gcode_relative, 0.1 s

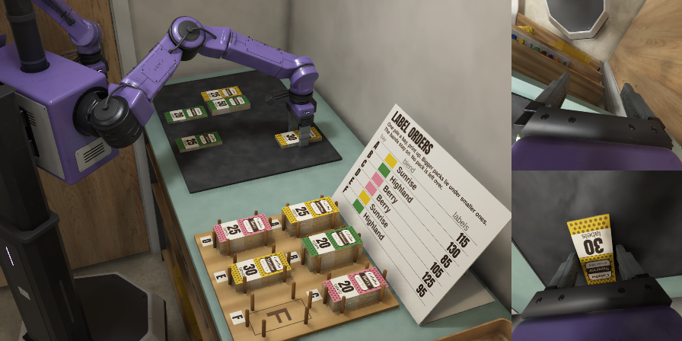R 561 -452 880, 0 0 -100, 57 82 0, 69. L 310 130 935, 0 0 -100, 26 97 0, 94. Base. Camera -640 -1158 1831, 64 46 -62, 58 -81 0

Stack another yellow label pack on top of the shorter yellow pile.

T1 G91 G1 X0.0 Y0.0 Z0.0 A0.0 B0.0 C0.0 S28.9
